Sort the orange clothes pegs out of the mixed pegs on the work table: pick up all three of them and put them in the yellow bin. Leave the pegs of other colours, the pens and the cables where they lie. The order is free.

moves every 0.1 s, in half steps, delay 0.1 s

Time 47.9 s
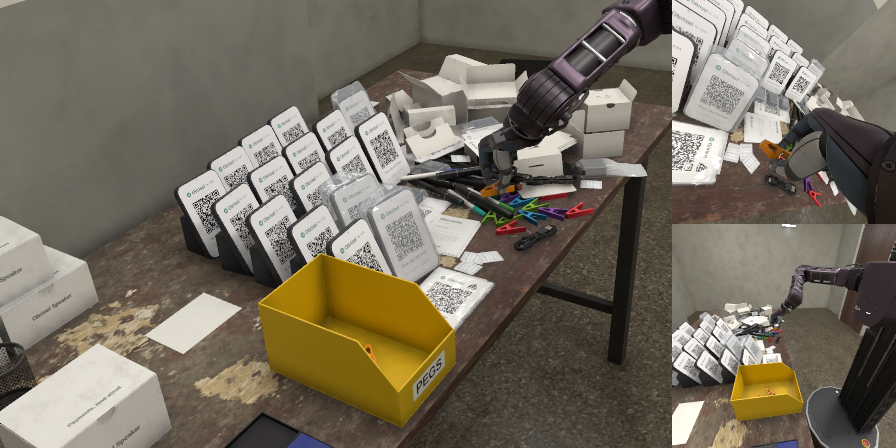C530 R544646527499600500450500587007t513525605i513554606m505537555r492535549l482534545e605572540

R427496401500464500500e404482467
R426498403498464500500
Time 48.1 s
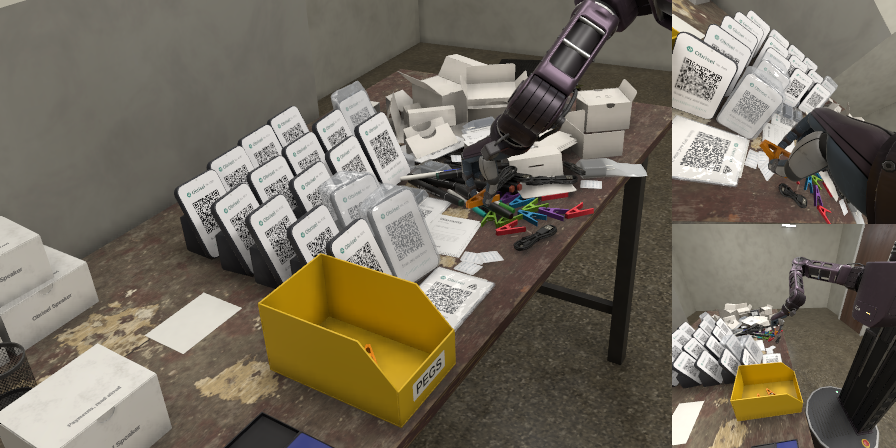C530 R537645518500600501440499580007t513525605i513554606m506537556r492535550l482534545e595570537

R425500401498462500500
R423500401500462500500
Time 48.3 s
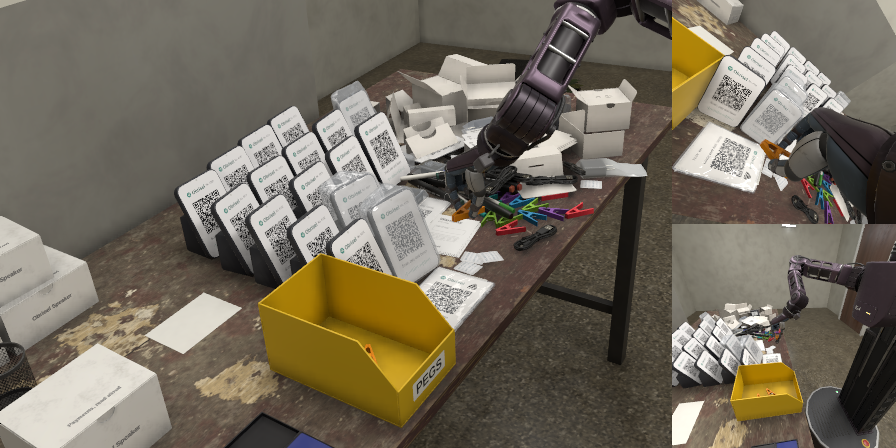C530 R530645508500600500430500572007t513525605i513554606m506537557r492535550l482534545e586570534

R423498399500462500500
R425498401500462500500t500507498r500500501l500500501
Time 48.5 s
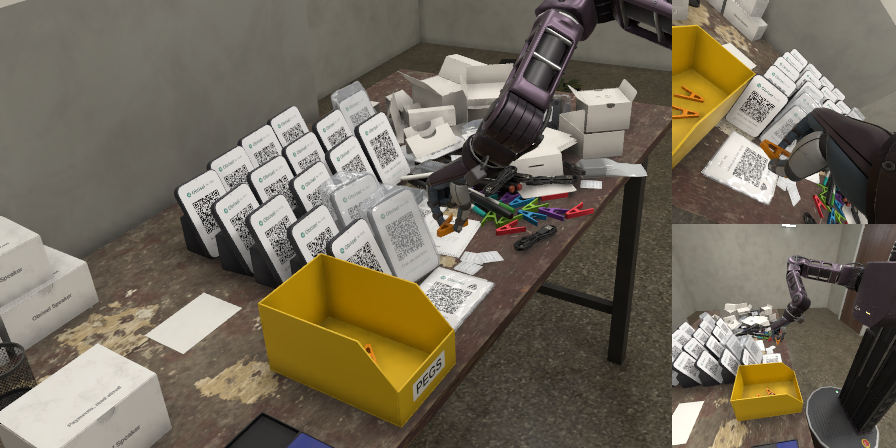C530 R522645499500600500422500562007t513525605i513554606m506537557r492535550l482534545e578571529

R427498401500464500500t500508498i501493499
R425500401500466502500t500509497i501492498m500500499r500500499l500501500
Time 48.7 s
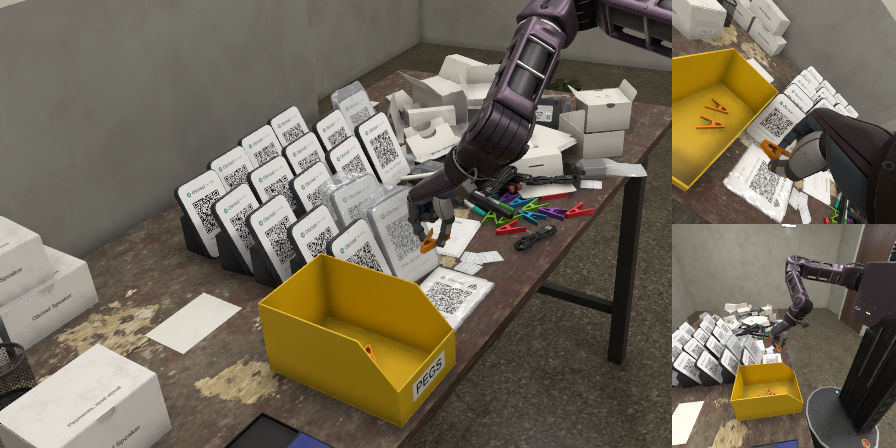C530 R515645489501600501414500552007t513525605i513554606m506537557r492535550l482534546e571571523

R426510403500472502500i501491498l500501499
R430530407500482502500t501510497i502490497m500500498l500501498
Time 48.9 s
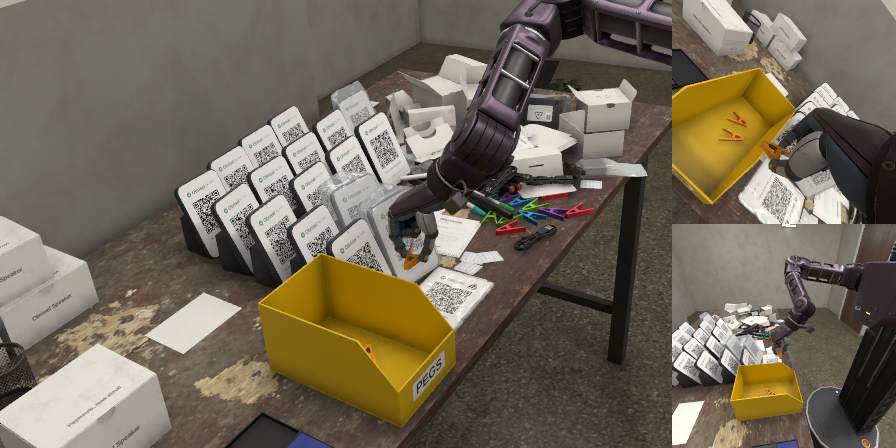C530 R509645482500600501410500544007t513526604i513554606m506537557r492535550l482534546e568572520

R447560428500492500500i502489497m500500498r500501498
R467590454l500500498
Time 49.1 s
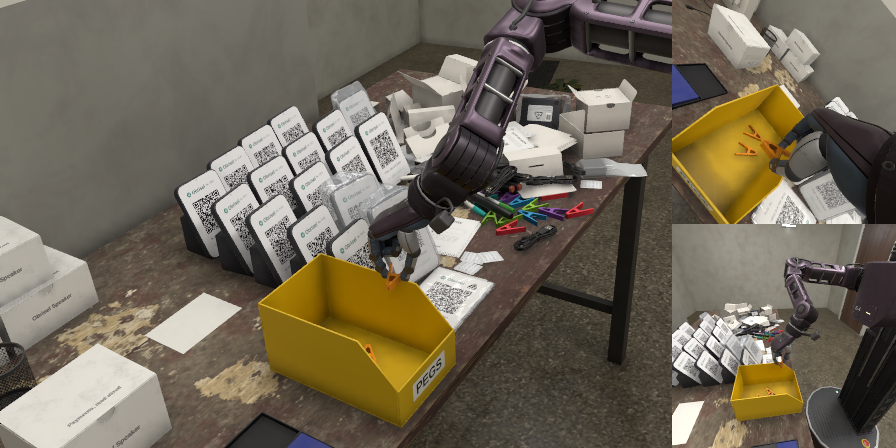C530 R502648473500600501407500538007t513526604i513554606m506537556r492535549l482535545e561574513

R485610479m500501498
R496620494500500502500
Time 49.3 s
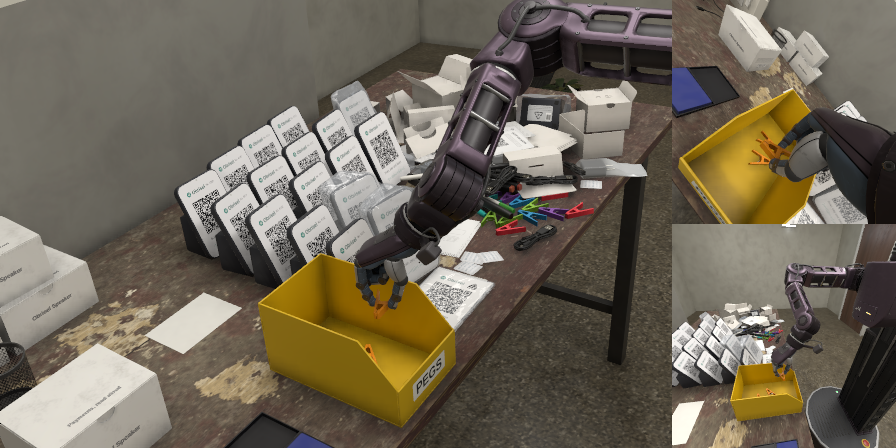C530 R498658467501600501407501536006t513526604i513554606m506537554r492536548l482535544e556585506

R500610500
R502594500
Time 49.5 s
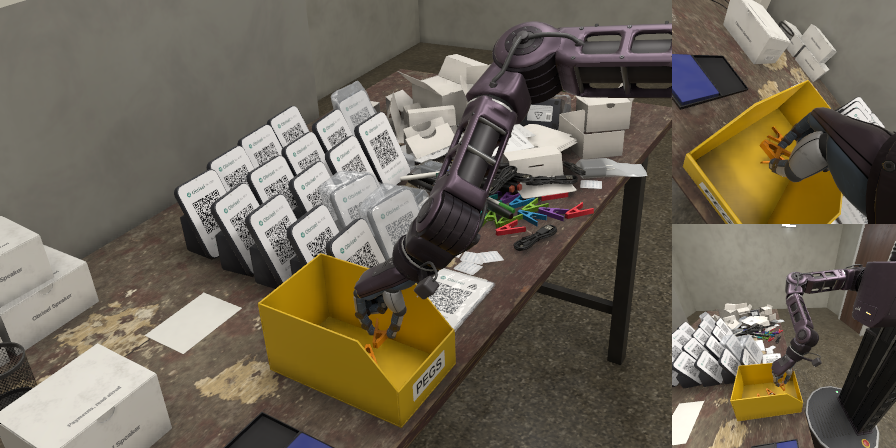C530 R497670467500600500407500536007t513526604i513554606m506538553r492536548l481535543e555593504

R502570500500500502500e513566493
R502550500e514556497
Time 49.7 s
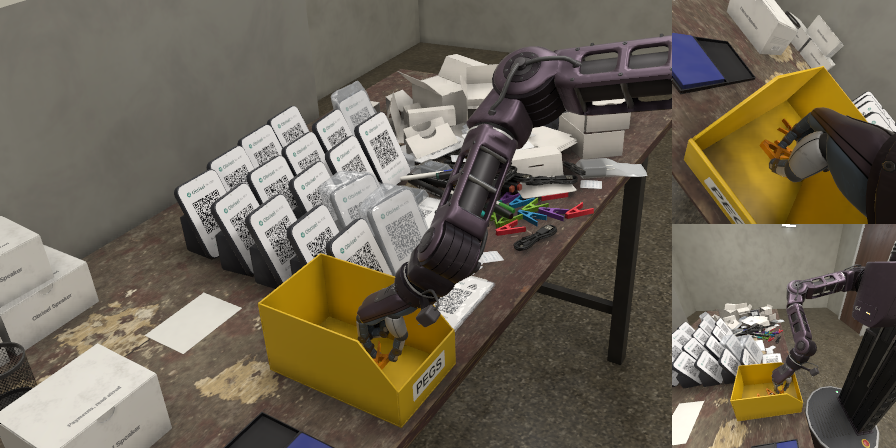C530 R497678467500600500407500536007t513526604i513554606m506538553r492536548l481535543e556600503

R502528500t500505499i500495499e512538501
R502512500t501500500i500499500
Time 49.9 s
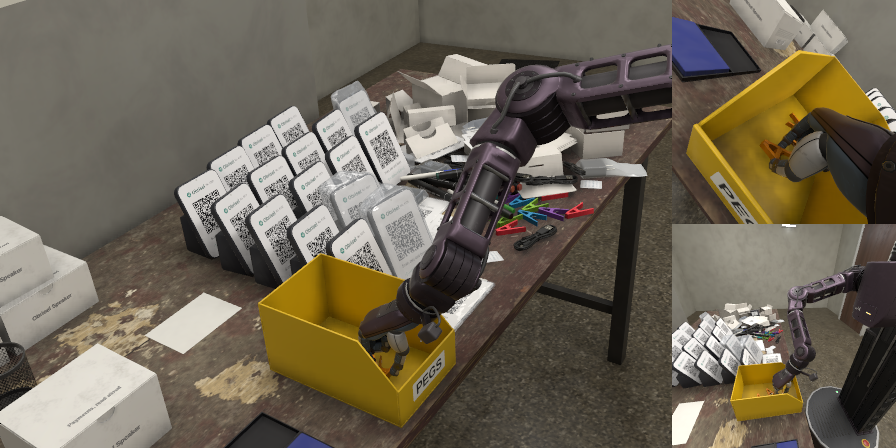C530 R497682467500600500407500536007t513526604i513554606m506538553r492536548l481535543e557603503

Rt500498500i500502500
Rt500496500i500504500
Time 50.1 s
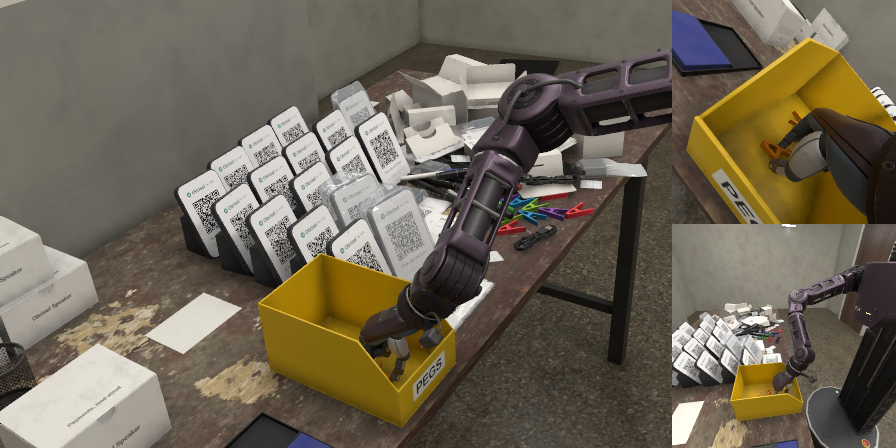C530 R497684467500600500407500536008t513525604i513555606m506538553r492536548l481535543e557605503

Rt499494500i500507499m500500502r500500501l500500501
Ri500505499m500499505r500498503l500499503
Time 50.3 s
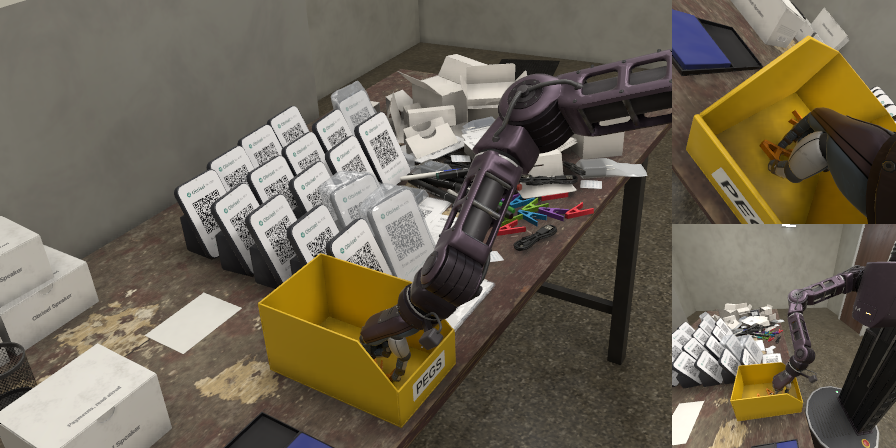C530 R498684467500600500407500536010t513524604i513556606m506538553r492536548l481535543e557605503

Rt500497500i500502499m500498506r500498505
Rm500499506r500499505l501499504
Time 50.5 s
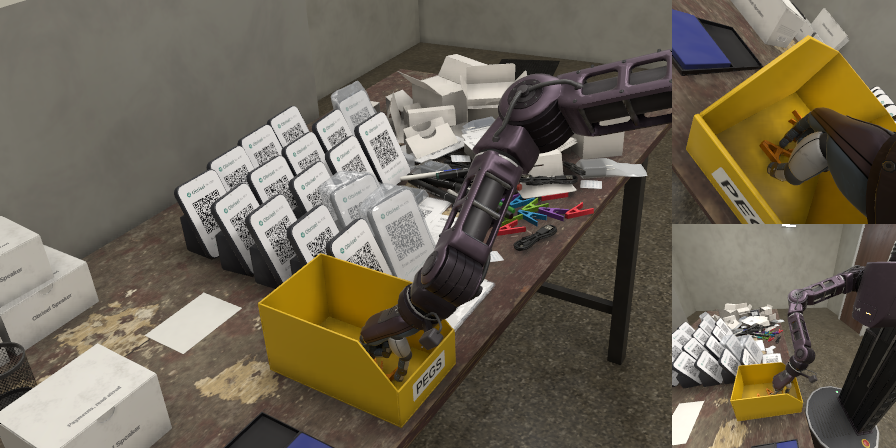C530 R498684467500600500407500536017t513519604i513560605m506537556r492535550l481534545e557605503

Rm500500505
Rr500500503l500500502
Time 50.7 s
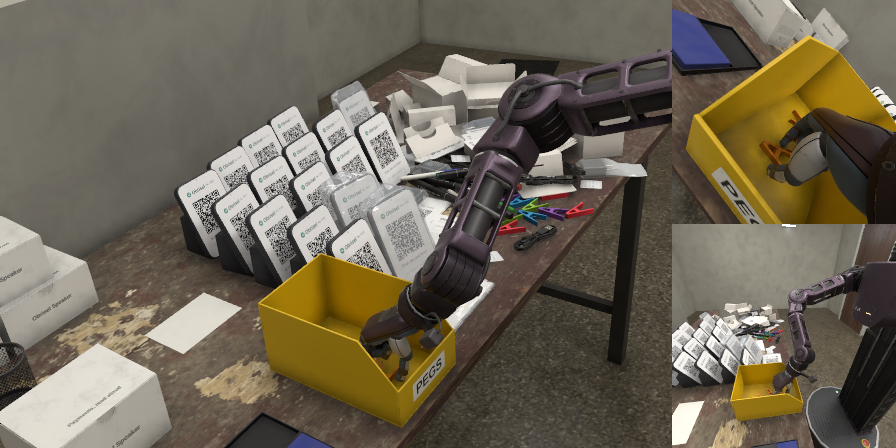C530 R498684467500600500407500536016t513519604i513560605m506536560r492534553l482533547e557605503

Rl500500501
Rl500500501
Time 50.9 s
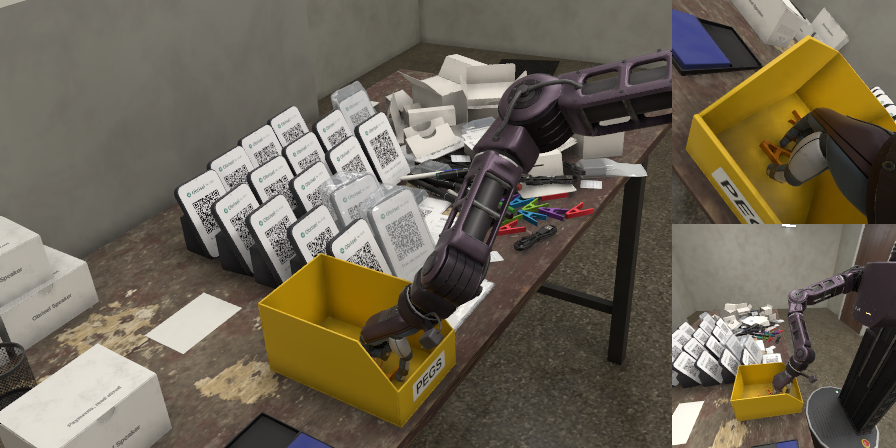C530 R498684467500600500407500536017t513519604i513560605m506537562r492534555l482533549e557605503

Rl500500501
R500496498t500498500i500502500
R500478498l500500501
R500456498t500493500i500506500l501499501
